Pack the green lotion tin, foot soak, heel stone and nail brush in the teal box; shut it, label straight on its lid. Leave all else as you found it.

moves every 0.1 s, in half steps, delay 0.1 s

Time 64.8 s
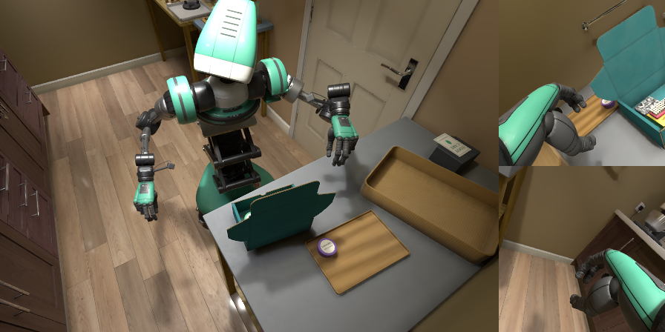C550 R406729386506595470506470405028t515526625i524568625m506568625r490540566l478539559e375710502 L569660394487591461489538592050t515486624i524421625m507421626r490460566l479461559e593687490

R597442484502484485500 L523538387496514507500
R595440483501484484500 L514534389498514508500
R597438484499484486500 L493526404499516509500
R597438487499484486500 L470520427499518509500
R593438489498484487500 L459522463499514506500
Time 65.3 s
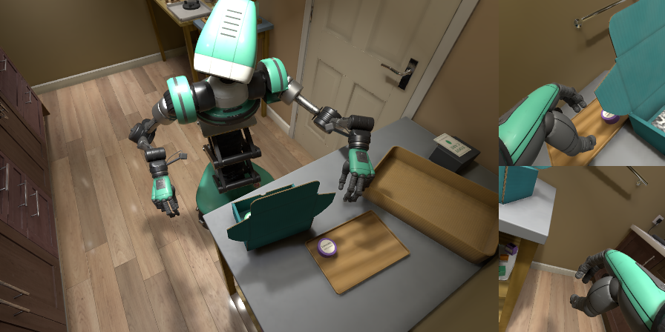C550 R431714382522594473515470406028t515526625i524568625m506568625r490540566l478539559e371711481 L573669367476590463499538593050t515486624i524421625m507421626r490460566l479461559e584686474

R594436492500484488500 L460524492498508503500
R596434493499484490500 L475516506
R596434496498486492500
R595436498497486493500 L499498502500500500500
R595438498497488493500
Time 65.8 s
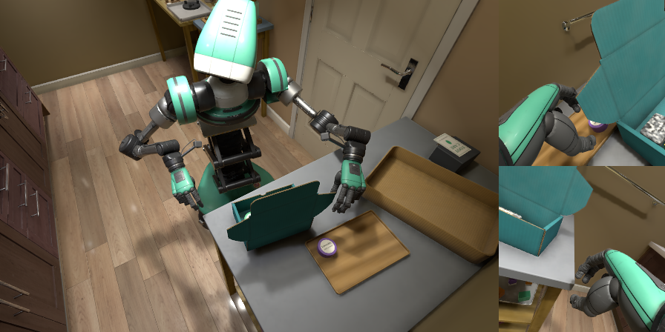C550 R456698381533592477525468409028t515526625i524568625m506568625r490540566l478539559e371704455 L565674363470589464504538592050t515486624i524421625m507421626r490460566l479461559e581688471

R600442498496488495500
R604446498498488496500 L500500500
R610456497500490496500
R613466496500490496500
R611484495502492497500
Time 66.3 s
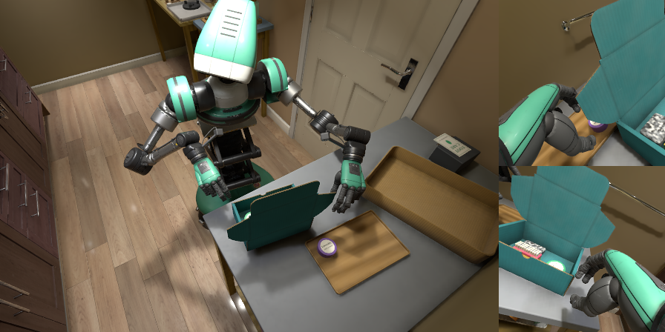C550 R481684381538590479533466412028t515526625i524568625m506568625r490540566l478539559e388700430 L565674363471589465504538592050t515486624i524421625m507421626r490460566l479461559e581688471

R603502493502494497500
R577522493505496496500
R548530494
R520522498
hold
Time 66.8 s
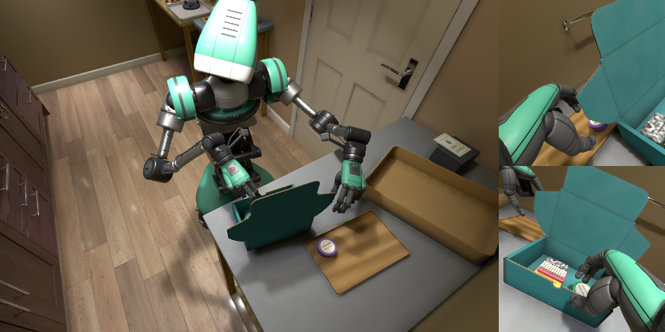C550 R504685380540590484536468413028t515526625i524568625m506568625r490540566l478539559e408702422 L565674363470589465504538592050t515486624i524421625m507421626r490460566l479461559e581688471

hold
hold
R500500500
R504508500t500506499i500496500m500496500
R512522503
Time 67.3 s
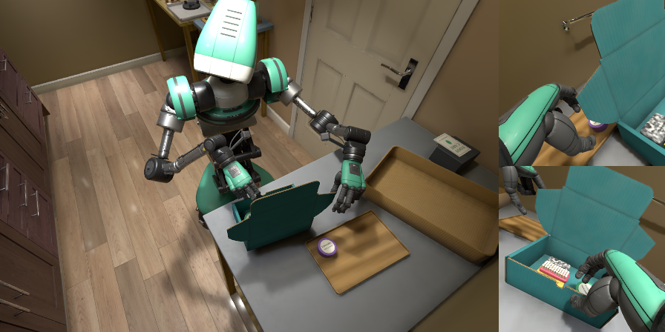C550 R505687380541590483536467413027t515526625i524568625m506568625r490540566l478539559e408703422 L565674363470589465504538592050t515486624i524421625m507421626r490460566l479461559e581688471

R514534504t500505500i500496500m500496500
R508542502t500503500i500496500m500496500
R502534501t500502500i500496500m500496500
Rt500503500i500495500m500496500
R499506502t500503500i500495500m501496500
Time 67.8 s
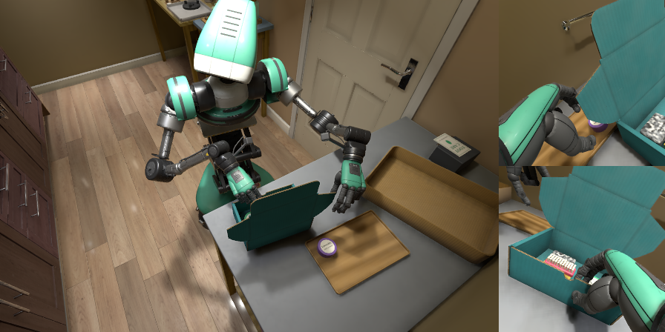C550 R507694380541590483536467413014t516532624i524561625m506561625r490540566l478539559e407706425 L565674363470589465504538592050t515486624i524421625m507421626r490460566l479461559e581688471

Rt499504500i500495500m501496500
Rt499498500i500495500m500496500
Ri500495500m500495500
R501510498t500498500i500495500m500495500 L495498509
R500518496t500501500i500497500m500498500 L487496525
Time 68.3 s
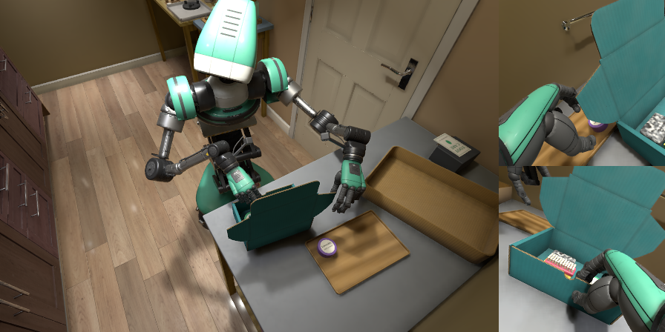C550 R507694380540590483536467413007t515532624i524553626m507554625r490540565l478539559e407706425 L565674363470589465504538592050t515486624i524421625m507421626r490460566l479461559e581688471

R501528494t501510498i499496499m499498499r500500501l501500499 L478496543501496503500
R502536492t502521493i498492496m499493496r500500499l501501498 L469500554502494508500
R501538491t503530488i496488494m499489494r500501498l501500497 L457504551503490511500
R501538491t503532486i497488494m499490494r500501498l501500497 L446506537503488511500
Rr500501498l501500498 L434506520502482508500
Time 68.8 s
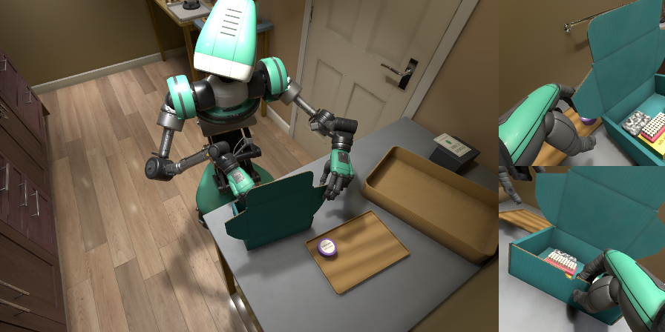C550 R507695380540590482537466414000t515535624i522549624m506547622r490543561l479539557e407707426 L558673375468587463496538592051t515486624i523419625m507421626r490460566l479461559e583693478

Rl501501498 L425506503500476507500i501503501
Rt503531486i494491495m502494496r500499499l500500498 L425506489496472502500
Rr500499499l500500498 L434508478492470498500i502502500
Rl500500498 L446508474488468493500
L458508472485468491500
